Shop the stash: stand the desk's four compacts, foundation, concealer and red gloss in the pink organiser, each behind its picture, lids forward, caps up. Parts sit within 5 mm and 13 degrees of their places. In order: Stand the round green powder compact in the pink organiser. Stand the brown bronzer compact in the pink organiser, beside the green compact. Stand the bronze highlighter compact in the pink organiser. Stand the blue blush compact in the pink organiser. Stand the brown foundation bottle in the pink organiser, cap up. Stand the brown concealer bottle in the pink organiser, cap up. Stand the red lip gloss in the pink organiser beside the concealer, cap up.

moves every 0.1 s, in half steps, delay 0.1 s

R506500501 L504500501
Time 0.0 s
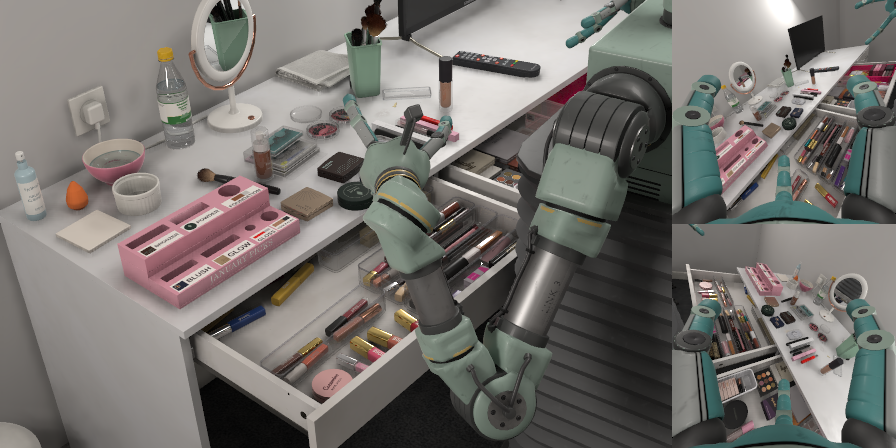C534 R596665658406529481485514598142t500418647i571541647m429541647e709688652 L509666550499507600597478503142t500582647i571459647m429459647e539723476

B500501503
B501504512
B502508525
B502512539
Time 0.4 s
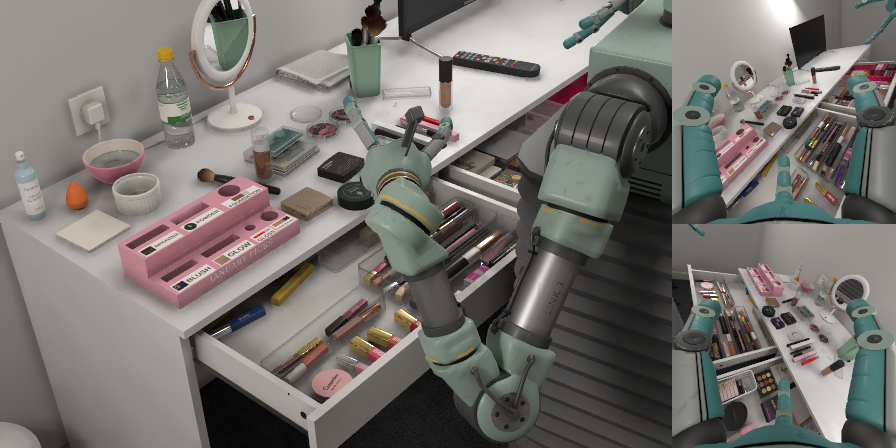C534 R594665658407529479483514598142t500418647i571541647m429541647e708688652 L509666548497507600597478504142t500582647i571459647m429459647e540723475

B503516550
B503520560
B504523568
R504500501 B503525575
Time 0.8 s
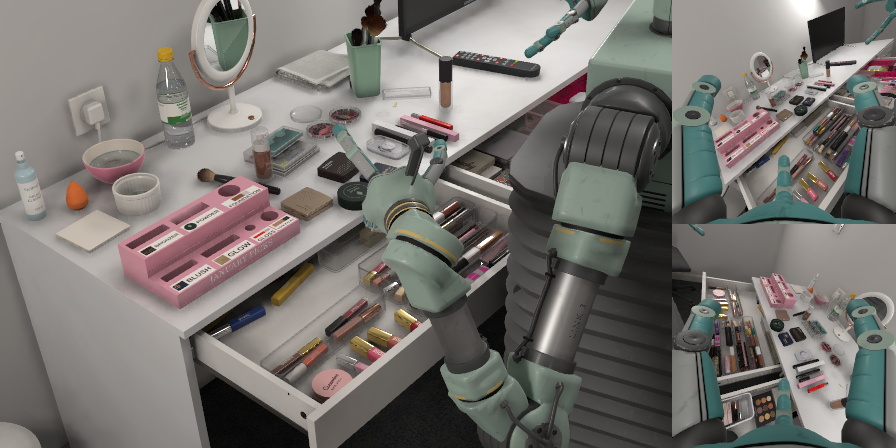C534 R573665648411529466469514594142t500418647i571541647m429541647e689688659 L505666527483507598596478519142t500582647i571459647m429459647e546723461

B504526580
B504527583
B504527583
B503526580
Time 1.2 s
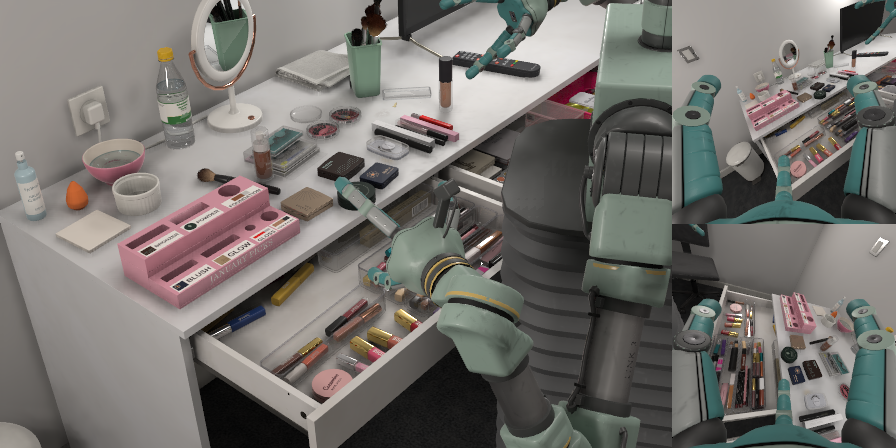C534 R546665627421529447448514584142t500418647i571541647m429541647e657688664 L506666494461507592589478540142t500582647i571459647m429459647e561723439

B503524576
B503522570
B503520563
B502517553
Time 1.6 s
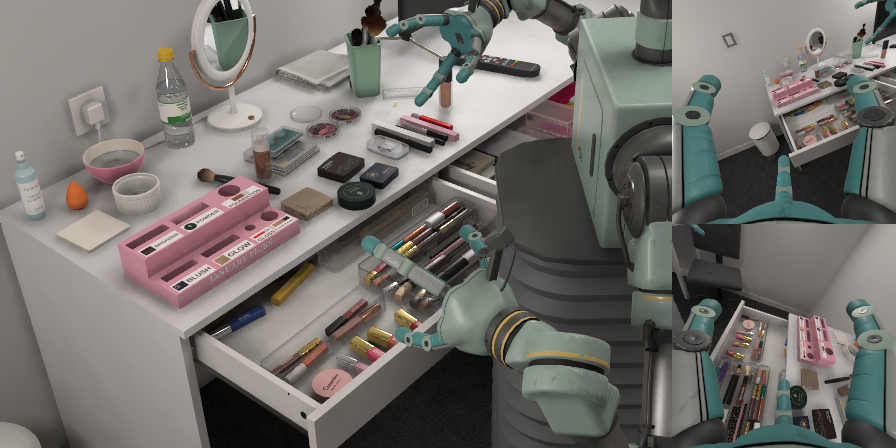C534 R524665604433529431432514572142t500418647i571541647m429541647e625688662 L513666466443507582579478557142t500582647i571459647m429459647e579723422

L507498495 B500513541
B499508528
B500504515
hold
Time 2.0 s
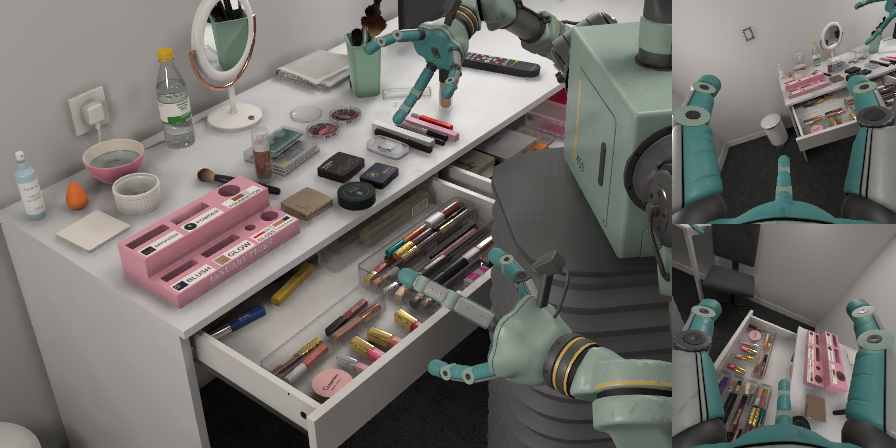C534 R517665591441529425425514564142t500418647i571541647m429541647e607687659 L521666452434507575572478565142t500582647i571459647m429459647e592724414

hold
hold
hold
hold
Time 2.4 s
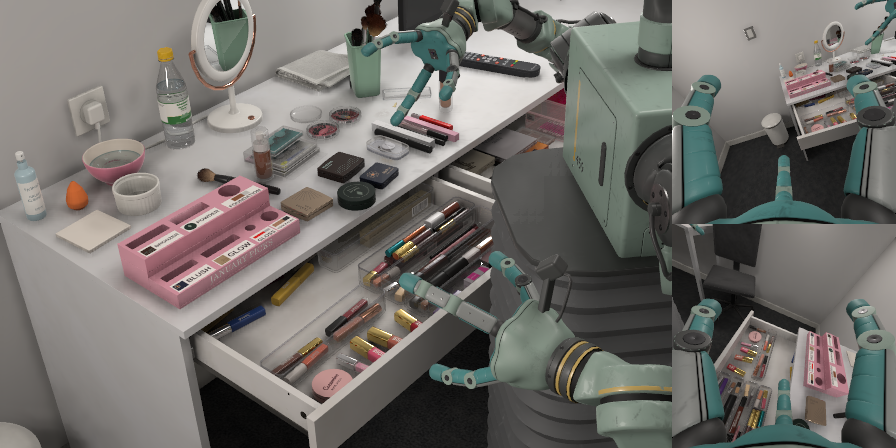C534 R516665591441529425425514564142t500418647i571541647m429541647e605687659 L520666452434507575572478566142t500582647i571459647m429459647e594723414

R504500497 L503502495
R502512498e494512501 L504512497e487510498
R502528498e494528501 L504530497e487526498
R504544497e494544501 L504548499e490544500
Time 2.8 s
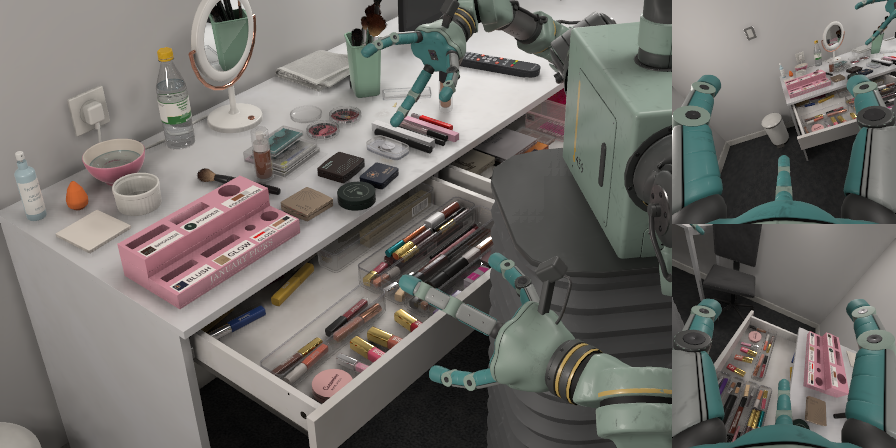C534 R516666591441529425425514564142t500418647i571541647m429541647e605687659 L520667451434507575572478566142t500582647i571459647m429459647e593724414

R504552497e494552501 L502556498e489552498
R504548497e493552503 L502552498e485550495
R504536497e493538503 L502536498e482538493
L504518497
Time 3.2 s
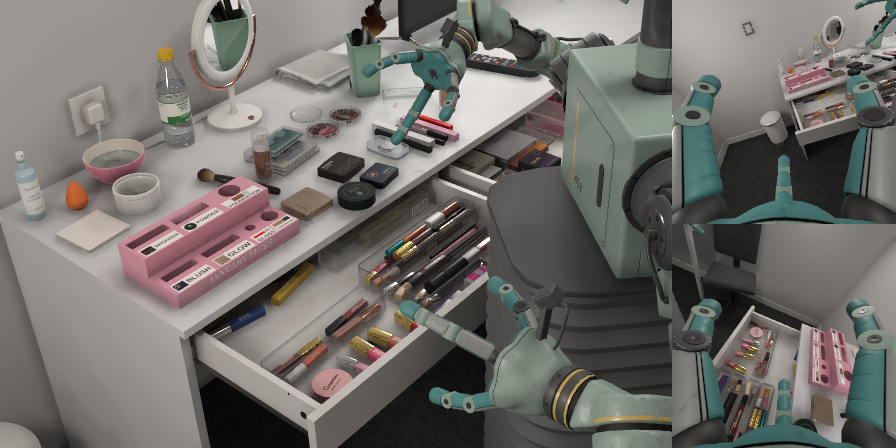C534 R516675590441529425425514564142t500418647i571541647m429541647e605695659 L520676451434507575572478566142t500582647i571459647m429459647e594732414

hold
hold
hold
hold
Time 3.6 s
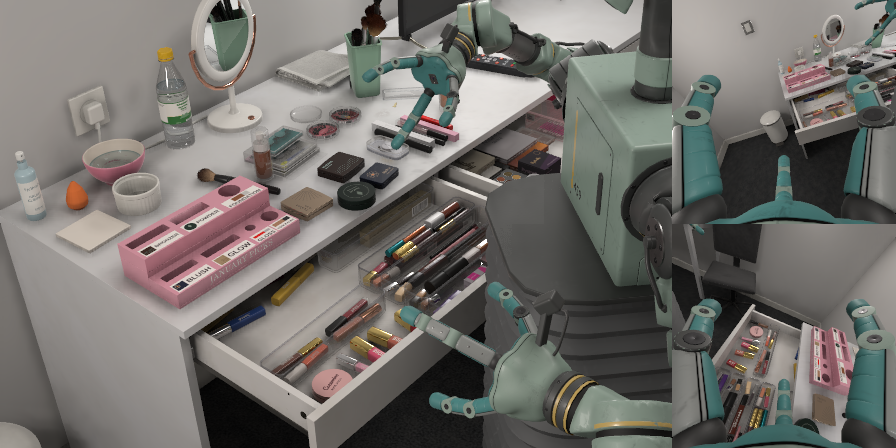C534 R516676591441529425425514564142t500418647i571541647m429541647e604697659 L520677451434507575572478566142t500582647i571459647m429459647e593734414

Rt500504500i496498500m504498500
Rt500508502i492495502m508495502
Rt500530507i491495502m509495502
Rt500537506i490494501m510494501
Rt500538502i492495500m508495500
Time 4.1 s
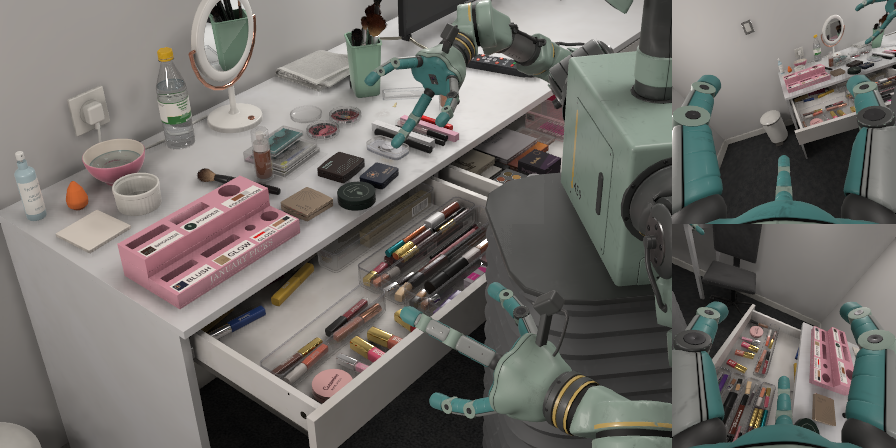C534 R516677591441529425425514564129t500430650i564537648m436537648e605697659 L520677451434507575572478566142t500582647i571459647m429459647e593734414

Rt500542494i492496500m508496500
Rt500541486i492496499m508496499
Rt500539479i492496498m508496498
Rt500534471i494496498m506496498
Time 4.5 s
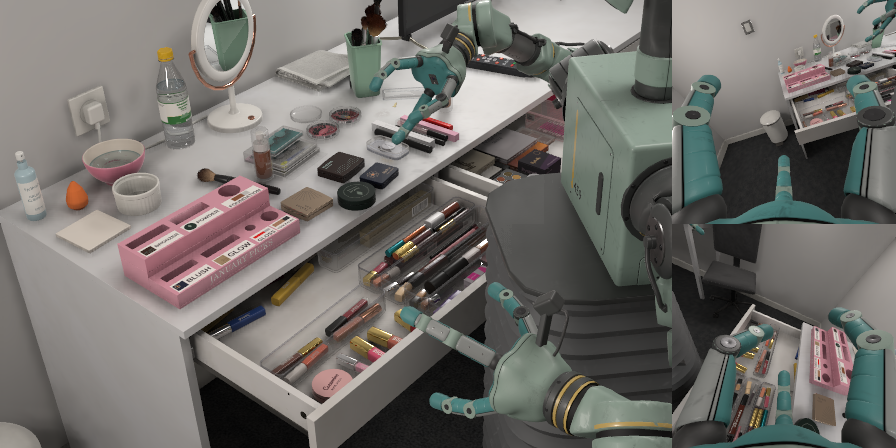C534 R516677591441529425425514564077t500484647i553531648m447531648e605697659 L520677451434507575572478566142t500582647i571459647m429459647e593734414

Rt500528470
Rt500521475i499499500m501499500
hold
Rt500504490
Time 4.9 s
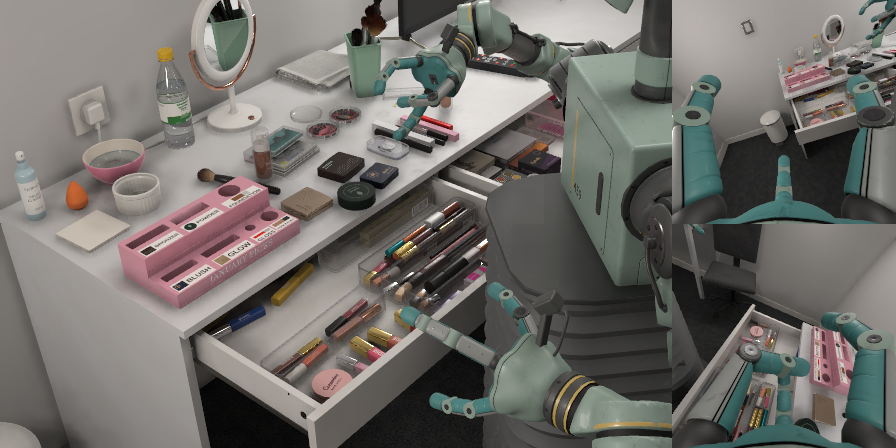C534 R516677591441529425425514564073t500524613i547527646m453527646e605697659 L520677451434507575572478566142t500582647i571459647m429459647e593734414

hold
Rt500500495
hold
R506496497t500499498
R507496495
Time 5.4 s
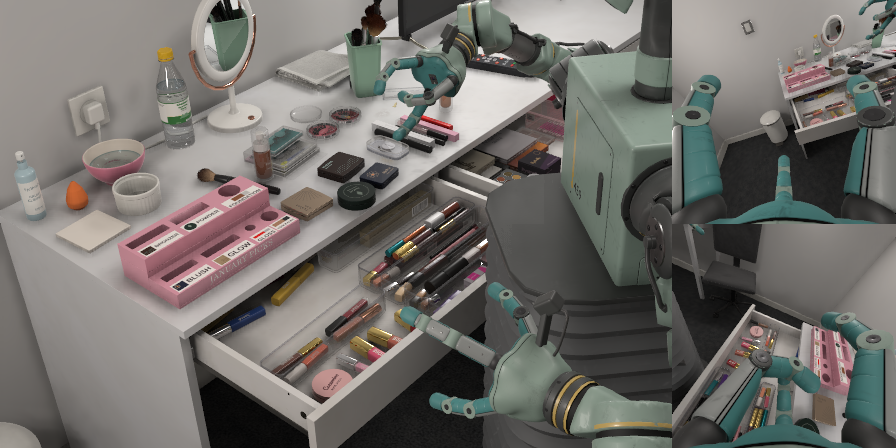C534 R516677591441529425425514564076t500528601i547527647m453527647e605698659 L520677451434507575572478566142t500582647i571459647m429459647e593734414

hold
hold
hold
R500508508511498504500t500501501
